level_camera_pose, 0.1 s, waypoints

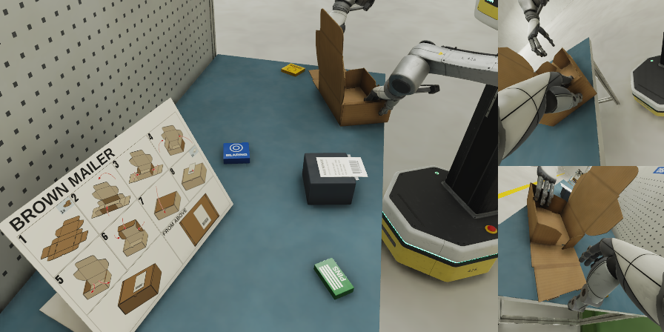R 320 611 1437, -5 99 -9, -54 -11 -84, 83, tips 11 2 134, 25 101 136, 7 100 135, -11 101 131. L 409 654 1016, -1 100 0, 9 0 -100, 10, tips 25 -82 120, 30 -108 131, 5 -108 141, -19 -106 134. Base. Camera 1540, 0 63 77, 100 0 0
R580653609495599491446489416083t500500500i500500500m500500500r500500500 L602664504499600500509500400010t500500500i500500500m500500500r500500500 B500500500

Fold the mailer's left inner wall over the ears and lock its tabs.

R576659614493599489445487417085t500498500m500501500r500502500 L603666504500600498510498400001t503489491i500509502m500508501r501506501 B500499500
